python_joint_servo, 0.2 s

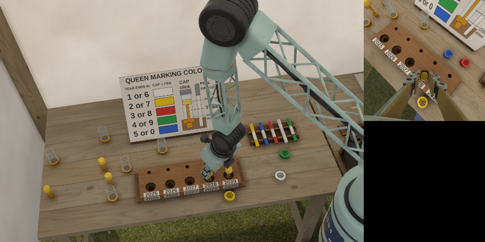R joints 32 47 140 16 -23 8, 502 -338 90, 16 -22 -96, -82 -57 0, 27. Torso joints 290. Base. Camera 656 580 1540, -4 -64 -77, -99 14 -6
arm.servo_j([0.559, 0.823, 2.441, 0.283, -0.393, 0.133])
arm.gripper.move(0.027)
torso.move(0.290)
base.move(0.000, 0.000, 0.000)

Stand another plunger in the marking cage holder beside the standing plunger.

arm.gripper.move(0.042)
